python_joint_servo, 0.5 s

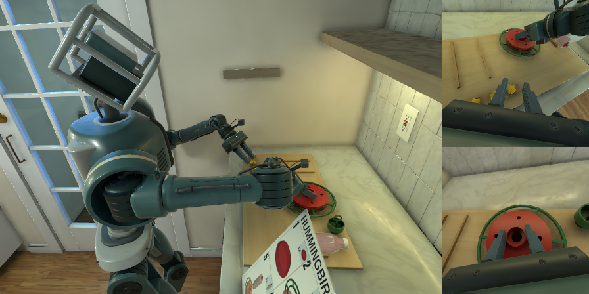R joints 92 19 -119 87 37 -59 -78, 631 -95 60, 75 -8 -65, -11 -99 -1, 40. L joints 25 38 -24 117 -117 68 -15, 484 120 112, 44 -64 -63, -82 -57 0, 31. Torso joints 473. Base. Camera 134 -697 687, 23 83 -50, 95 -30 -6
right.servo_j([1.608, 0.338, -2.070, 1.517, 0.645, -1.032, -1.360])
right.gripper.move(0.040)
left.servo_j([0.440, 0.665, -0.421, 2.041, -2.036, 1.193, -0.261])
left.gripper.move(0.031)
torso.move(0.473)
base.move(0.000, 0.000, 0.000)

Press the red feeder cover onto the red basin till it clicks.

right.servo_j([1.616, 0.341, -2.068, 1.529, 0.639, -1.043, -1.353])
right.gripper.move(0.029)
left.servo_j([0.439, 0.666, -0.421, 2.042, -2.036, 1.192, -0.261])
